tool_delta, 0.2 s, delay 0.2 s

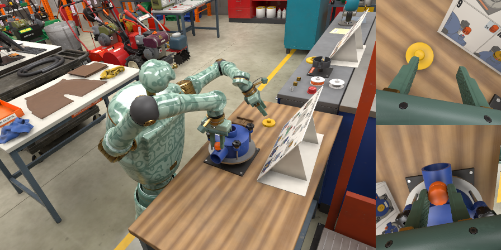R 32 708 856, 0 100 0, -87 0 50, 29. L 291 752 1145, 53 85 -9, -16 0 -99, 60. Base. Camera 1717, -8 57 82, 99 13 0

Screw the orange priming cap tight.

R500500499500500502515 L500500500 B500500500
